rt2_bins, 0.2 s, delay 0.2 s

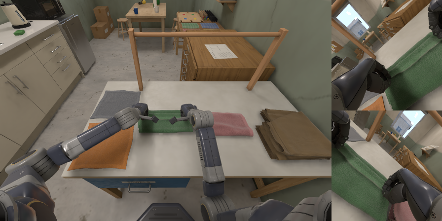R 561 -98 856, 21 3 -98, 97 13 21, 0, tips 15 41 123, 21 54 124, 4 55 124, -12 57 121, -28 60 109. L 567 114 856, 21 -3 -98, -97 13 -21, 0, tips 16 -42 122, 21 -53 124, 4 -55 125, -13 -57 122, -28 -59 109. Base. Head 0 48. Camera 112 1 1419, 67 0 -74, 0 -100 0

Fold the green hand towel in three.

0 127 128 123 128 128 128 242 128 128 128 128 128 128 128 128 128 128 128 128 128 128 128 128 128 122 128 128 128 242 128 128 128 128 128 128 128 128 128 128 128 128 128 128 128 128 128 128 128 128
